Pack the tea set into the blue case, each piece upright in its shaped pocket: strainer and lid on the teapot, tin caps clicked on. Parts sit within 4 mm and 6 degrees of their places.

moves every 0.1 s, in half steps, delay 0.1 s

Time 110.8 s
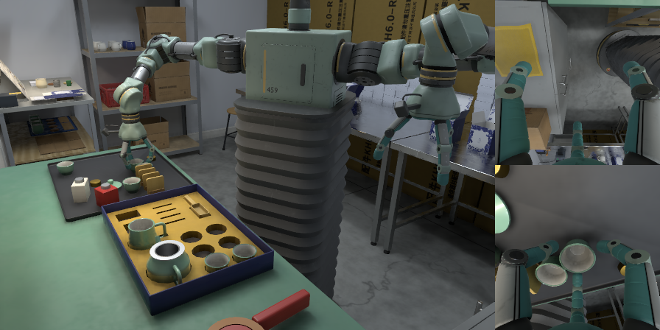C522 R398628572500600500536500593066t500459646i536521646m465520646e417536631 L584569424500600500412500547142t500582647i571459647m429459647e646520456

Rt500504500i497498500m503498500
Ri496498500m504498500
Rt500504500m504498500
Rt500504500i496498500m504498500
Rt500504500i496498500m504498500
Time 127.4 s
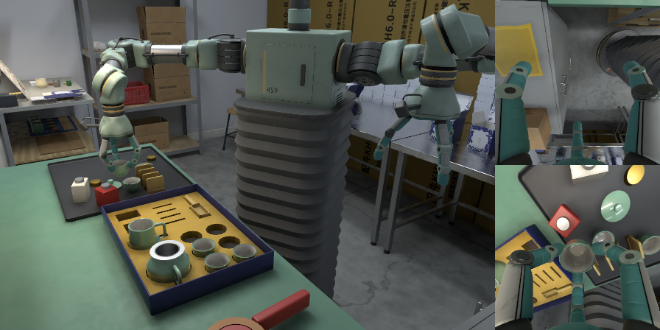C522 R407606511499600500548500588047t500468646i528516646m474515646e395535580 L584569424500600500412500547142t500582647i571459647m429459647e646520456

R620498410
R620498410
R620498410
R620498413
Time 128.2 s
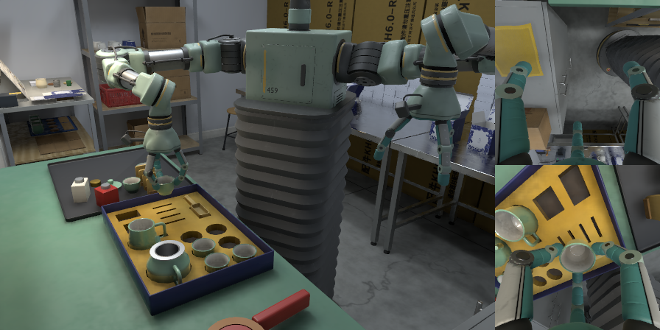C522 R446607482500600500548500588047t500468646i528516646m474515646e402539536 L584569424500600500412500547142t500582647i571459647m429459647e646520456

R619498412
R619500412
R619504412
R617510413
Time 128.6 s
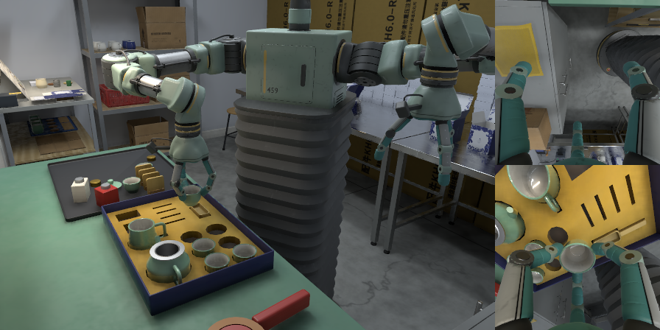C522 R465607467499600500548500588047t500468646i528516646m474515646e414540514 L584569424500600500412500547142t500582647i571459647m429459647e646520456

R610526419
R596542431
R565554453
R533554477
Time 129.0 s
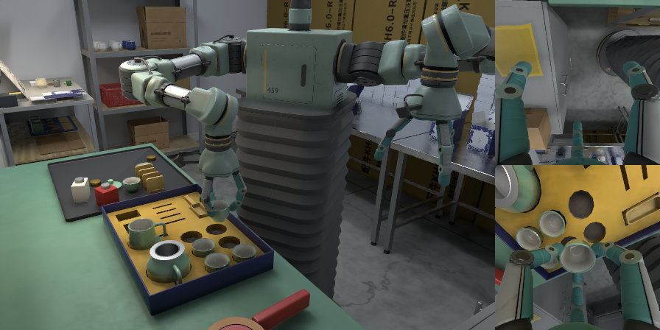C522 R484611452500600501548500588047t500468646i528516646m474515646e431543498 L584569424500600500412500547142t500582647i571459647m429459647e646520456

R512538495
hold
R500504503
hold
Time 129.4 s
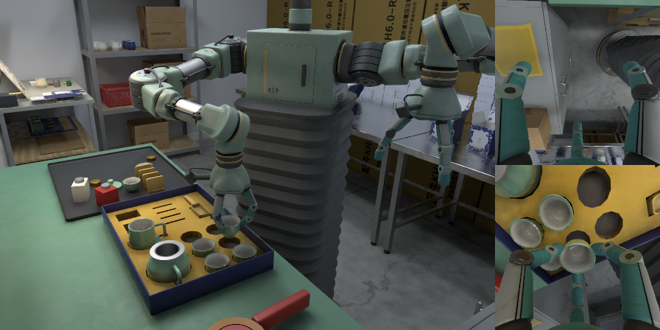C522 R488618449500600500548500588047t500468646i528516646m474515646e436548496 L584569424500600500412500547142t500582647i571459647m429459647e646520456

hold
hold
hold
R497498505
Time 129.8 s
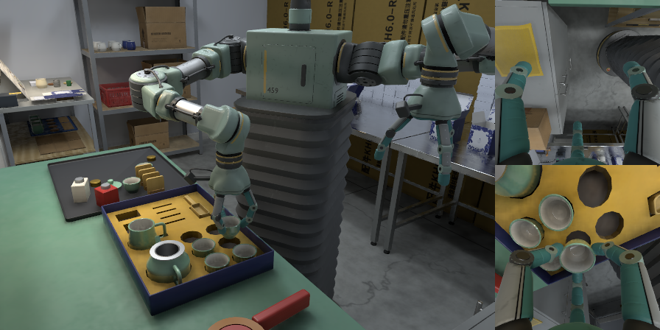C522 R488618449500600500548500588047t500468646i528516646m474515646e436548496 L584569424500600500412500547142t500582647i571459647m429459647e646520456

R494498505
hold
hold
hold
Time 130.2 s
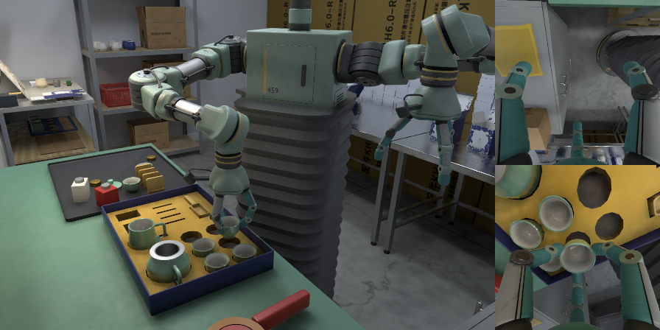C522 R487618449500600500548500588047t500468646i528516646m474515646e436548496 L584569424500600500412500547142t500582647i571459647m429459647e646520456

R503512503
R503528503t500511496i488491496m510494497
R503540503
R501544504
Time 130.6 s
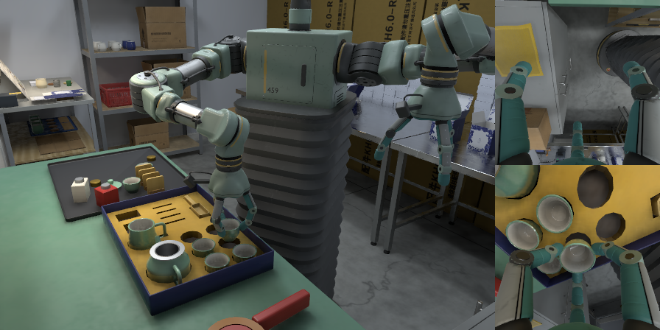C522 R488621449500600500548500588047t500468646i528516646m474515646e436550496 L584569424500600500412500547142t500582647i571459647m429459647e646520456

R500540503
R498534504
R498520504
hold
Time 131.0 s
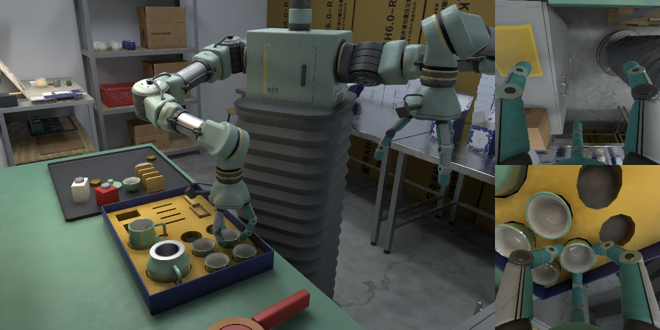C522 R488628449500600500548500588047t500468646i528516646m474515646e437554496 L584569424500600500412500547142t500582647i571459647m429459647e646520456

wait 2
R500500503t500506499i494495498m505496499
Rt500501500i500500501m501500500
Rt500499500i501501500m499501500
Rt500497500i502501500m498502500
Rt500496500i503502500m496502500
hold
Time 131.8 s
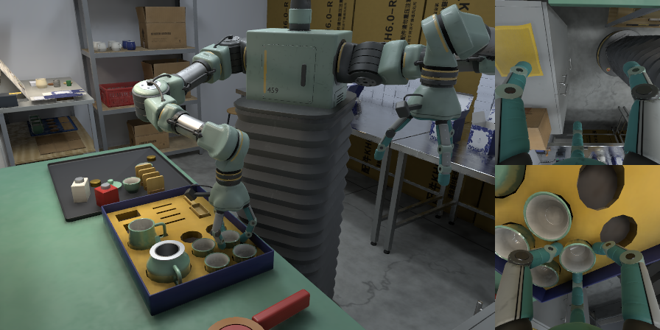C522 R488629449500600500548500588050t500466646i530517646m473515646e437555496 L584569424500600500412500547142t500582647i571459647m429459647e646520456

Rt500499500i502501500m495503500
hold
Rm495503500
Rm494504501
R501484504
R498458507m494504501
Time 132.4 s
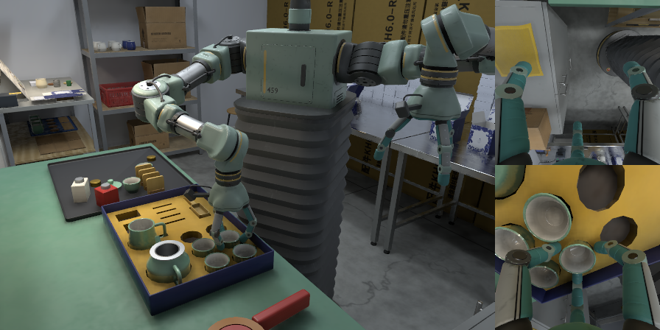C522 R487629449500600500548500588055t500463646i532519647m472516646e437555497 L584569424500600500412500547142t500582647i571459647m429459647e646520456

R480436519m494505501
R447428539m496504500
R416440562500502500500t500499500m499501500
R398456577500504500500m501499500
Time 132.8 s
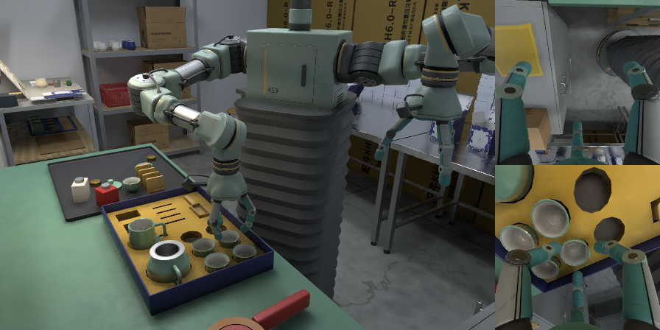C522 R485621451500600500548500588060t500463646i532519646m466520647e433550498 L584569424500600500412500547142t500582647i571459647m429459647e646520456

R391474588i501501500
R391486591502504499500t500499500
R395492595502504499500
R397496598
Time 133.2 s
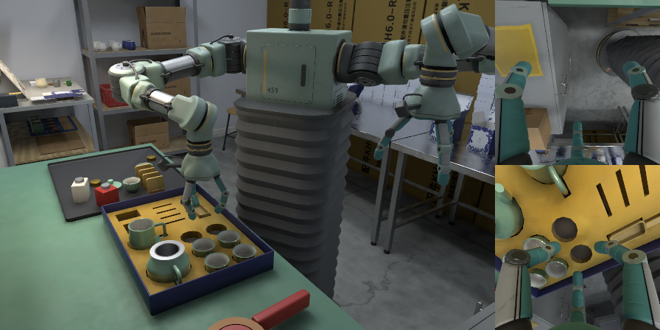C522 R468616464500600499550501587060t500462646i533519647m467519647e417545512 L584569424500600500412500547142t500582647i571459647m429459647e646520456

R400496602500504500500
R402496605
R406496609501504502500
R409496612501504502500
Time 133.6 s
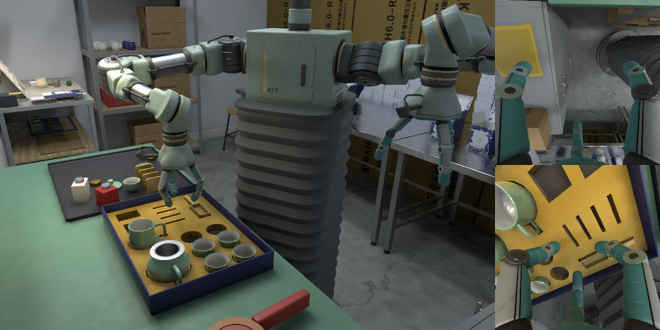C522 R451615480500600499552500586060t500462646i533519647m467519647e404544532 L584569424500600500412500547142t500582647i571459647m429459647e646520456

R413498614500504500500
R415498617500504500500
R421498621500504500500
R426496624
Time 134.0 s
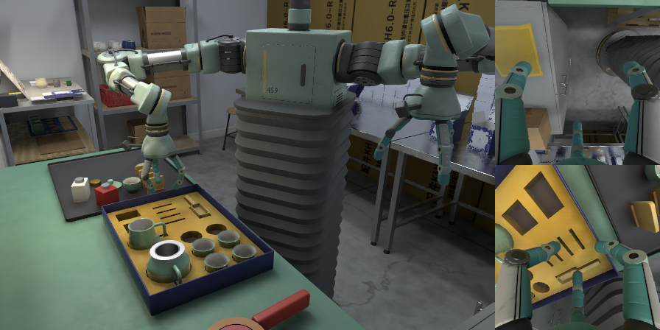C522 R436615498500600499554501584060t500462646i533519646m467519647e396542555 L584569424500600500412500547142t500582647i571459647m429459647e646520456

R432496624500504500500
R434498627
R438498629503504500500
R443498631503504500500
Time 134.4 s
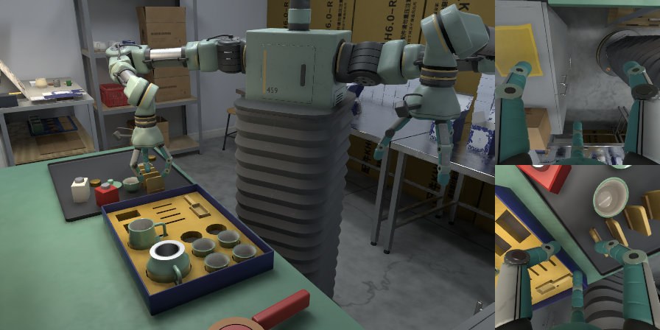C522 R424615518500600499555501583060t500462646i533519647m467519647e395540581 L584569424500600500412500547142t500582647i571459647m429459647e646520456

R448498632
R451498635500504500500
R455502634500504500500
R460504630500504500500
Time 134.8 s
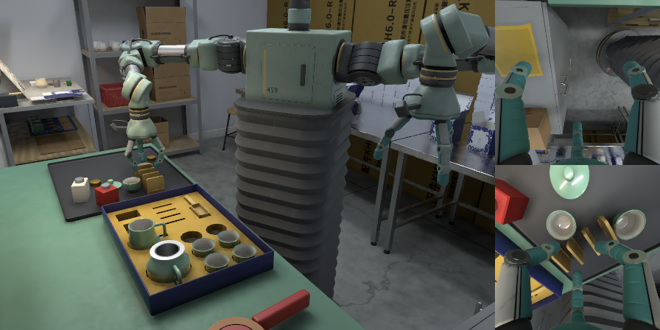C522 R415615539500600500557500582060t500462646i533519647m467519647e402537606 L584569424500600500412500547142t500582647i571459647m429459647e646520456

R468510615500504500500
R478516589e547492573
R486516556501502502500
hold
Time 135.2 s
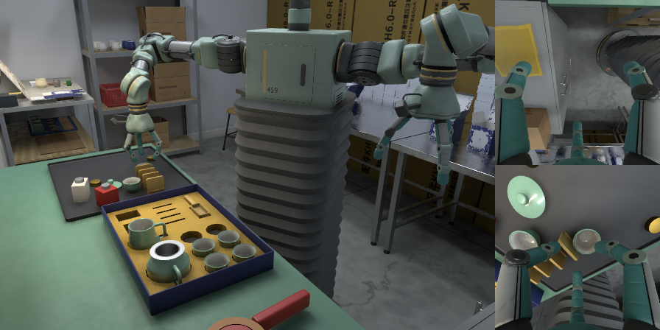C522 R409617559501600499559500581060t500462646i533519647m467519647e412534625 L584568425500600500412500547142t500582647i571459647m429459647e646520456

R498502510
hold
hold
R503498503
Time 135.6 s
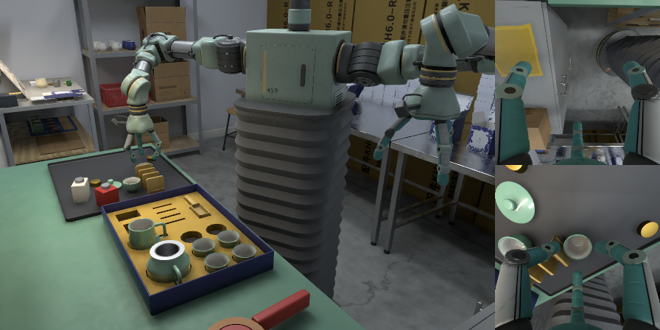C522 R408618562500600500559500581060t500462646i533519647m467519647e414534627 L584569424500600500412500547142t500582647i571459647m429459647e646520456

hold
hold
hold
R503498500
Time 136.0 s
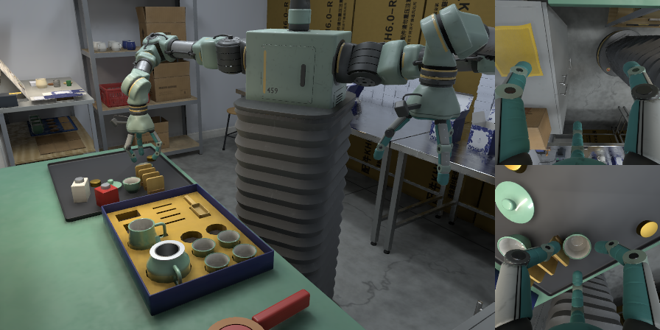C522 R408618562500600500559500581060t500462646i533519647m467519647e414534627 L584568424500600500412500547142t500582647i571459647m429459647e646520456

hold
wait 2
R503504503t500497500i502501500m498501500
R501510504
R500528503i502501500
